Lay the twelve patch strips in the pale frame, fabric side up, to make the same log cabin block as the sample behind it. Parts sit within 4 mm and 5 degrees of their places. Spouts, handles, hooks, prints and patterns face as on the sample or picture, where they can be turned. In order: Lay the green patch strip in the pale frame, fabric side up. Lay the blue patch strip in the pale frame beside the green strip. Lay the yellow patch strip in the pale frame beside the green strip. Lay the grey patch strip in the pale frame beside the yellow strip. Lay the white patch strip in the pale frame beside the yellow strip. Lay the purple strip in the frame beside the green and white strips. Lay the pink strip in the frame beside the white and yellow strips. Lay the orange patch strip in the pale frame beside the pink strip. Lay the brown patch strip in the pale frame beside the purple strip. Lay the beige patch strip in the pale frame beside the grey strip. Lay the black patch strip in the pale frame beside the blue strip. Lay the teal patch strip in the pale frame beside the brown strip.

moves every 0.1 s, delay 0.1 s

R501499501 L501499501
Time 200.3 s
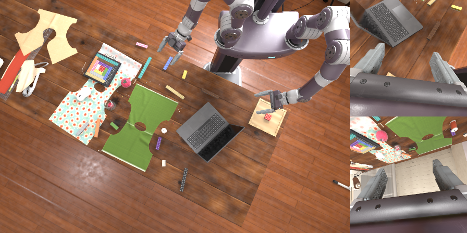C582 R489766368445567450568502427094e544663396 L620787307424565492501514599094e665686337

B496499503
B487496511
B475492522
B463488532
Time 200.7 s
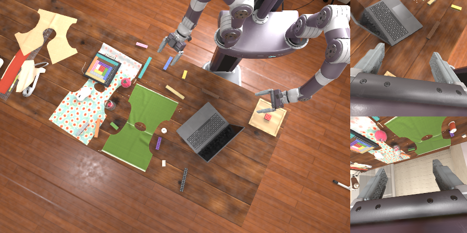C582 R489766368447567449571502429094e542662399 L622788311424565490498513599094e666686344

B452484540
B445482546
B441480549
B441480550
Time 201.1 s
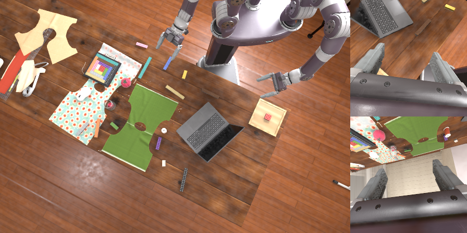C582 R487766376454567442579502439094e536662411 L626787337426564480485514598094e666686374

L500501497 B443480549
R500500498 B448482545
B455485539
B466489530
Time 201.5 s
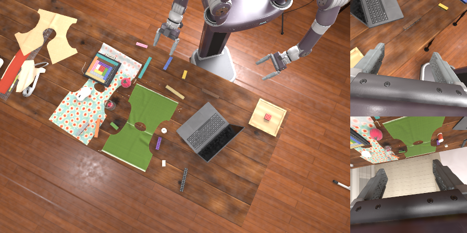C582 R484766381462567436587502451094e529663422 L627787361430565470472514595094e662686403

B477493520
B489496510
L503501497 B495497504
B493493506
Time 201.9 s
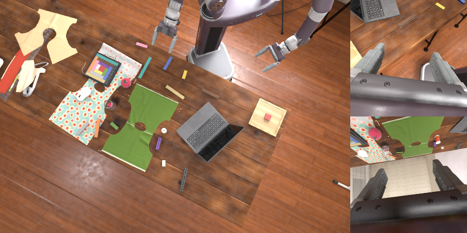C582 R484766382465567434589502454094e526663425 L627787368431565467468514594094e660687411

B486487512
B480480517
B473474523
B468469528
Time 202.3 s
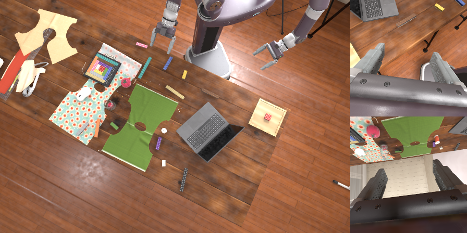C582 R478766381468567433591502459094e517662427 L623787374433564464463514592094e652686420

B464465532
B460460535
B457457538
B454453541
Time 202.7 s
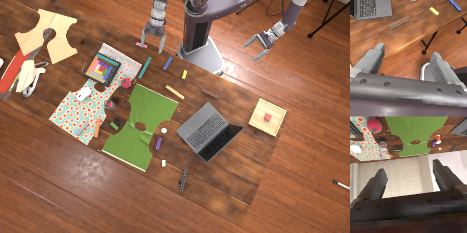C582 R466766379475567430595502469094e500663429 L610787388437564457454513588094e634686436

B453452543
B452451544
B451450544
B451451543
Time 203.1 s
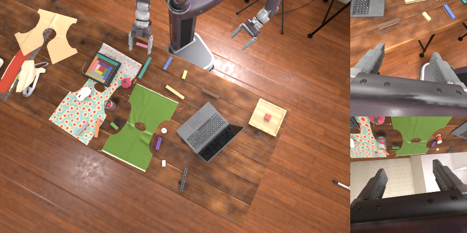C582 R450766376485567427598502481094e478663430 L591787403443564449443514581094e610686454

B453452542
B455454540
B458458537
B462462534
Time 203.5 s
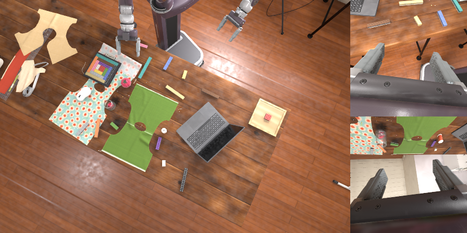C582 R435766370494567426600502494094e457663427 L572787415450565442433514573094e585686468

B466465531
B470470527
B476477521
B482483516
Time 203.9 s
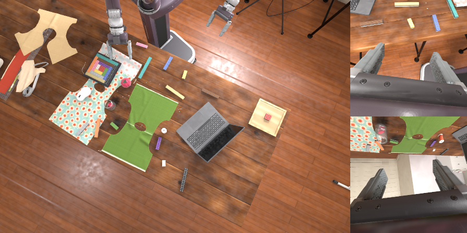C582 R427766366500567426600502501094e446662425 L561787421455565439428514568094e571686474

B488488511
B494494505
hold
hold
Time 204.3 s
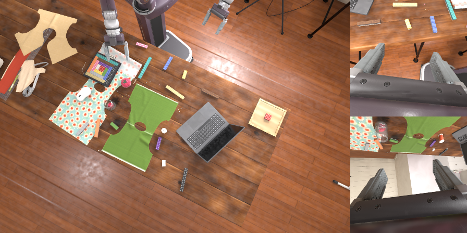C582 R424766364502567426600502504094e440662423 L556787423456565437426514566094e564686477

hold
hold
hold
hold
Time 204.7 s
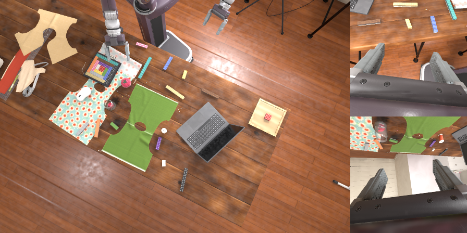C582 R425766364502567426600502504094e440663423 L557787423456565437426514566094e564686477

hold
hold
R494506498504499503500 L487500495500499501468
R486513494508497506500 L472500489500499502500
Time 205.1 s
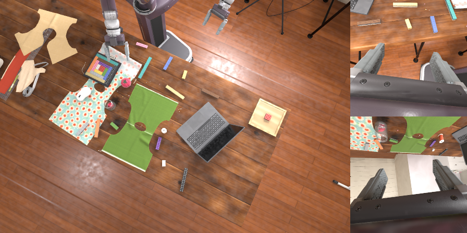C582 R425766364501568426600502504094e440663423 L556787422456564437426514566094e564686477

R478518489511496509500 L460499483501498502500
R474520487512495511500 L452499479501497503500
R474520485512493512500 L448500478501497504500
R475517485512492513500 L449500479500497504500
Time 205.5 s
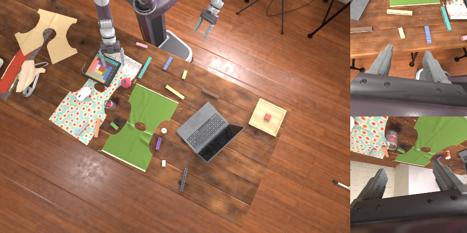C582 R414776358495580440598516514094e435667414 L535788413456564437423509563062e550686469

R477514484511492514500 L450499480500496504500
R479512483510491515500 L450499479500495503500
R481510482509490514500 L450500479500494503500
R483509481509489514500 L450499479500494504500
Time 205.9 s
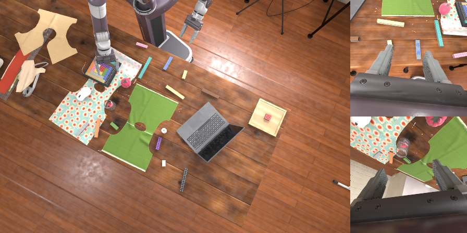C582 R405781351487586451591530529094e433671408 L516788405457562435419505558062e538687465

R484508480508489514500 L453499480500494504500
R486506480507489513500 L459499483500494503500
R488504480507488513500 L470499488500495502500
R490504479506487513500 L480499493499497502500
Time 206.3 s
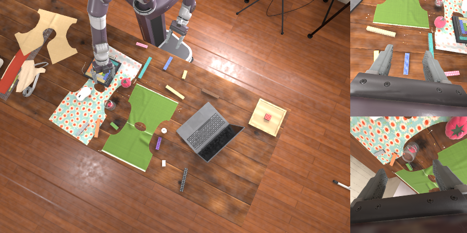C582 R398785342477588459577542547094e433677400 L497788396460561431414501551062e523689462

R491503478506486513500 L490499496
R493502478506486512500
R494502478505486512500
R495502478505486512500
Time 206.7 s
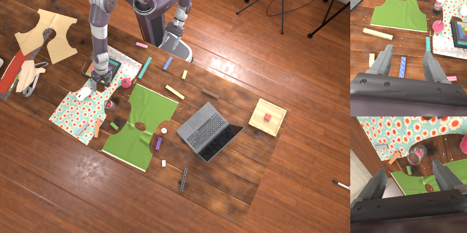C582 R394787332470587462557549566094e433682393 L493788395461560430413500549062e519690462

R496501479505486512500
R497500478505486511500
R498500478505486511500
R500501479505485511500
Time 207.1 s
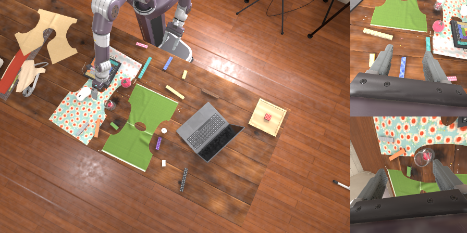C582 R392788321462584462530550581094e434688385 L493788394461560430413500549062e519690462

R500500479505485511500
R501499479504485511500 L500499502
R503499480504485511500
R504499480505485511500
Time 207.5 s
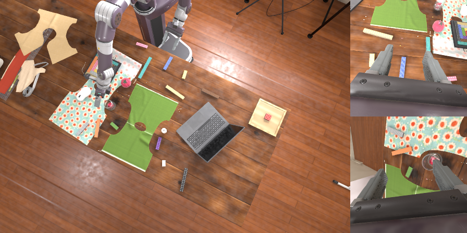C582 R393789313458581460506547588094e435692381 L493788395461560430413500549062e519690462

R504499480505485511500
R504499480504486510500
R505499481504486510500
R506499481505485511500
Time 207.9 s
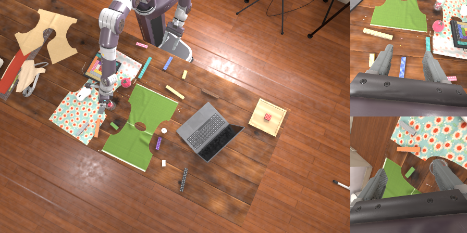C582 R394789303454578457479538590094e438697377 L493788395461560430413500549062e519690462

R507498482505485511500
R508498483504485511500
R509498482504485511500
R509498482504485511500
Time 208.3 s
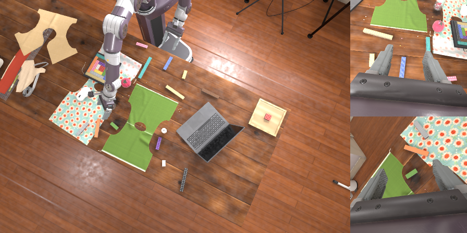C582 R398789294451573451451523584094e441702373 L493788395461560430413500549062e519690462

R509498483504485510500
R509498484505485510500
R509497486504487510500
R508498488503489509500
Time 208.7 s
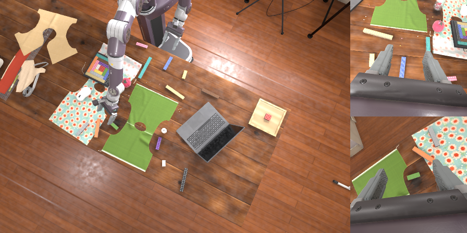C582 R402788286451569447431507572094e443706370 L493788394461560430413500549062e519690462

R507498491502491507500
R505498494501494505500
hold
R500499501500499500500
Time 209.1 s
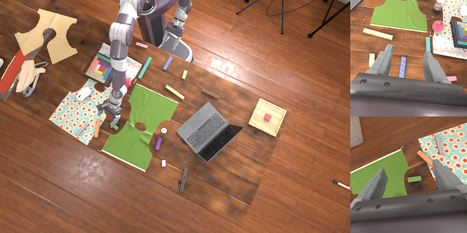C582 R404788283451567444425500566094e445708369 L493788394461560430413500549062e519690462

hold
R500499502500500500500
hold
hold
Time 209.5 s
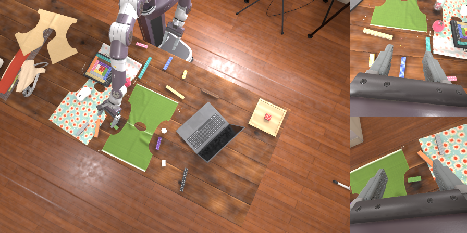C582 R404788282451567444424500565094e445708369 L493788395461560430413500549062e519690462

hold
R500498503
R500497504 L500498502
hold
R500498503
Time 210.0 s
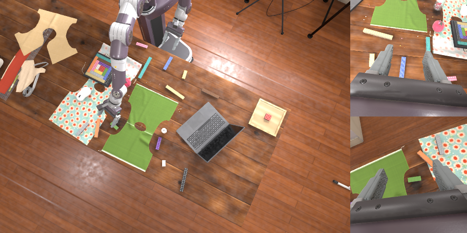C582 R404788283451567444424500565094e445707369 L493788395461560430413500549062e519690462

hold
hold
R500499502 L500500502
R500503502e499506499 L500504502e499504498
R500509502e499512499 L500510502e499511499
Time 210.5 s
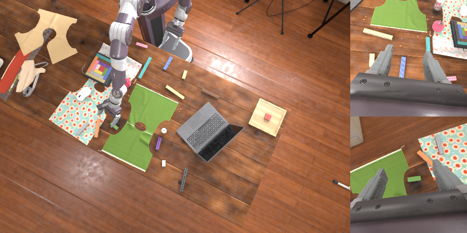C582 R404788283451567444424500566094e445708369 L493788395461560430413500549062e519690462

R500517502e499519499 L500517501e499517499
R500522501e499523498 L500522501e499522497
R500519501e499521499 L500519501e499519498
R500516502e500518500 L500516502e499517499
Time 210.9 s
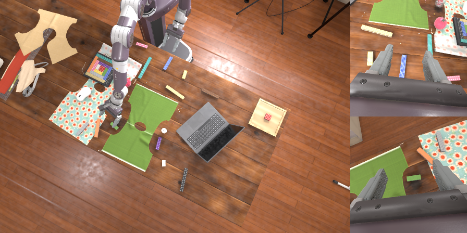C582 R404797283451567444424500565094e445716369 L493796395461560430413500549062e519699461

R500515503e500518500 L500516502e499517500
R500516502e499519500 L500517502e499518500
R500516502e499519499 L500517501e499518500
R500514502e500517500 L500515501e499516500
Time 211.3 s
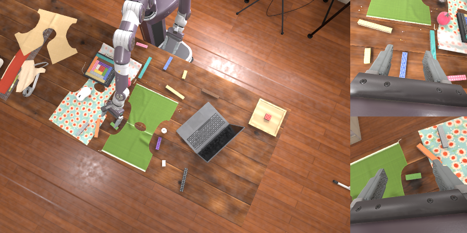C582 R404804283451567444424500565094e445724369 L493804395461560430413500549062e519706461

R500516502e500519500 L500516502e499517499
R500516502e500520499 L500517502e499518500
R500517502e499520499 L500518501e499519500
R500517502e500519499 L500517501e499518500
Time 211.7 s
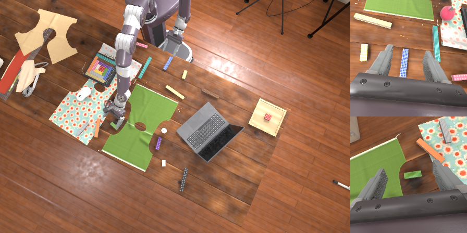C582 R404812283451567444424500566094e445732369 L493812395461560430413500549062e518714461

R500515502e500518499 L500515501e499516500
R500515501e500518500 L500515502e499516500
R500514501e500518500 L501515502e499516500
R500514502e500517500 L500515501e499516500
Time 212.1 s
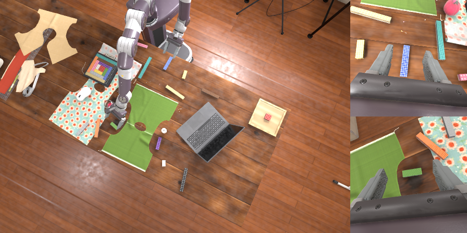C582 R404819283451567444424500566094e445737369 L493818395461560430413500549062e519720461

R500515502e500518500 L500516501e499517500
R500514502e500517500 L500514501e499515501
R500509502e500513501 L500509501e499511503
hold
